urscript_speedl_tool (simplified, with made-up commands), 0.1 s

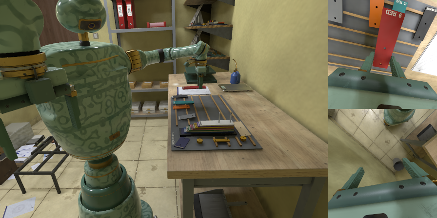R -232 180 312, 0 100 0, 56 0 83, 110. L 200 329 1092, 0 100 1, 2 -1 100, 44. Base. Camera 463, -2 40 92, 100 5 0

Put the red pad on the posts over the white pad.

right: speedl(in_tool([0.000, 0.000, 0.000, 0.00, 0.00, 0.00]), a=5)
right: rq_move(0)
left: speedl(in_tool([-0.047, -0.236, -0.005, 0.00, 0.00, 0.00]), a=5)
left: rq_move(173)
set_base([0.000, 0.000, 0.00])
